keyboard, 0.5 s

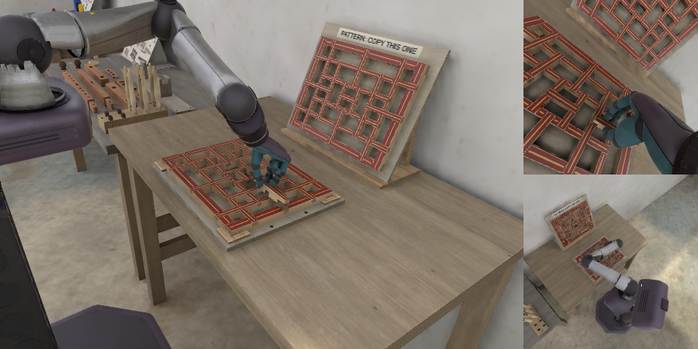R 20 497 821, -11 99 -8, 82 14 56, 9, tips 15 35 124, 24 59 126, 6 60 125, -10 42 56, -22 42 51. Base. Camera 1377, 1 50 87, 100 -3 0

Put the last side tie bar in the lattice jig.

> d1 f15 e1 x9
